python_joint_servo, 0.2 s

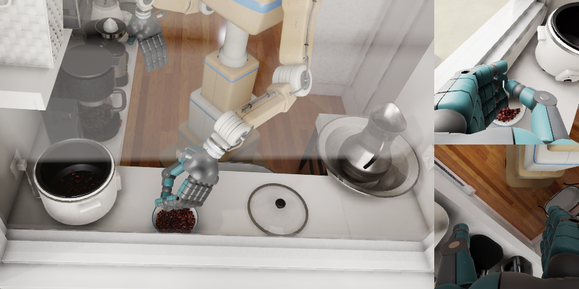R joints -10 -4 124 -4 -115 -95, 305 -241 43, 0 0 -100, 0 100 0, 156, tips 0 -96 181, 43 93 184, 14 93 184, -14 93 184, -43 93 184. L joints 31 36 67 43 -55 75, 748 457 175, 72 -8 -69, -14 -99 -4, 0, tips 0 11 177, 43 -8 183, 14 -8 183, -14 -8 183, -43 -8 183. Torso joints 734. Camera 1168 919 1166, -51 -40 -76, -72 69 12
right.servo_j([-0.168, -0.072, 2.170, -0.074, -2.006, -1.664])
right.gripper.move(0.156)
right.move_thumb(0.000, -0.096, 0.181)
right.move_index(0.043, 0.093, 0.184)
right.move_middle(0.014, 0.093, 0.184)
right.move_ring(-0.014, 0.093, 0.184)
right.move_little(-0.043, 0.093, 0.184)
left.servo_j([0.533, 0.631, 1.173, 0.749, -0.955, 1.301])
left.gripper.move(0.000)
left.move_thumb(0.000, 0.011, 0.177)
left.move_index(0.043, -0.008, 0.183)
left.move_middle(0.014, -0.008, 0.183)
left.move_ring(-0.014, -0.008, 0.183)
left.move_little(-0.043, -0.008, 0.183)
torso.move(0.734)

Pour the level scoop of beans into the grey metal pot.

right.servo_j([-0.167, -0.073, 2.170, -0.075, -2.006, -1.664])
left.servo_j([0.533, 0.629, 1.174, 0.743, -0.956, 1.302])
left.move_thumb(0.000, -0.005, 0.169)
left.move_index(0.043, 0.000, 0.179)
left.move_middle(0.014, 0.002, 0.179)
left.move_ring(-0.014, 0.001, 0.179)
left.move_little(-0.043, 0.000, 0.179)
